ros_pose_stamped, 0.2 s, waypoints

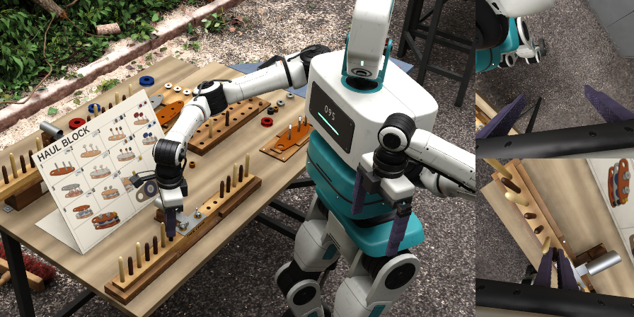R 538 -84 78, 0 0 -100, -15 -99 0, 11. L 203 312 322, 0 0 -100, 0 100 0, 128. Base. Camera 942 1140 1319, -34 -71 -61, -91 40 5
right_pose: {position: {x: 0.5375, y: -0.0837, z: 0.0779}, orientation: {x: 0.997, y: -0.075, z: -0.002, w: 0.001}}
right_gripper: {position: 0.0106}
left_pose: {position: {x: 0.2034, y: 0.3124, z: 0.3224}, orientation: {x: 0.000, y: 1.000, z: 0.000, w: 0.000}}
left_gripper: {position: 0.1280}
base: {forward: 0.0000, left: 0.0000, turn_left: 0.000}

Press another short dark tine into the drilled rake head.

right_pose: {position: {x: 0.5378, y: -0.0841, z: 0.0617}, orientation: {x: 0.997, y: -0.075, z: -0.002, w: 0.001}}
right_gripper: {position: 0.0000}
left_pose: {position: {x: 0.2029, y: 0.3123, z: 0.3220}, orientation: {x: 0.000, y: 1.000, z: 0.000, w: 0.000}}
base: {forward: -0.0005, left: 0.0000, turn_left: 0.000}
